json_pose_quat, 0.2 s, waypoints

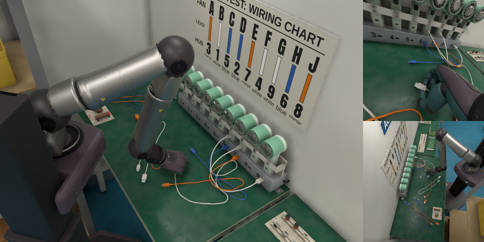R 297 -273 -4, 33 10 -94, 27 -96 0, 6, tips 17 31 107, 18 59 108, 6 44 74, -10 41 66, -22 39 60. Base. Camera -459 -472 901, 73 17 -66, 24 -97 1
{"arm": {"position": [0.297, -0.273, -0.004], "rotation": [0.025, -0.975, -0.136, -0.172], "gripper": 0.006, "thumb": [0.017, 0.031, 0.107], "index": [0.018, 0.059, 0.108], "middle": [0.006, 0.044, 0.074], "ring": [-0.010, 0.041, 0.066], "little": [-0.022, 0.039, 0.060]}, "base": [0.000, 0.000, 0.000]}

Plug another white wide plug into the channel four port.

{"arm": {"gripper": 0.000, "thumb": [0.018, 0.039, 0.103], "index": [0.020, 0.051, 0.103], "middle": [0.006, 0.044, 0.072], "ring": [-0.010, 0.041, 0.064], "little": [-0.021, 0.039, 0.058]}}
